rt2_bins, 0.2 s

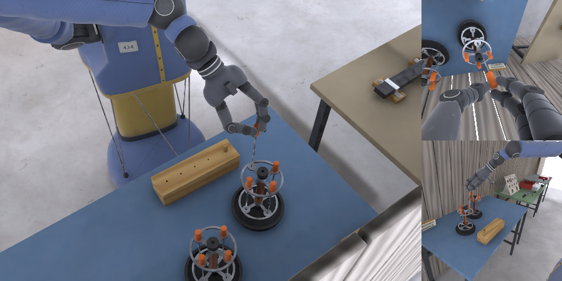R 791 142 368, 48 43 -77, -27 90 34, 3, tips 0 -14 177, 15 17 179, -15 8 177. Base. Camera 1383 -193 1214, -56 20 -80, 36 93 -1

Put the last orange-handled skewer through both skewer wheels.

0 128 128 116 128 128 128 255 128 128 128 128 128 128 128 128 128 128 128 128
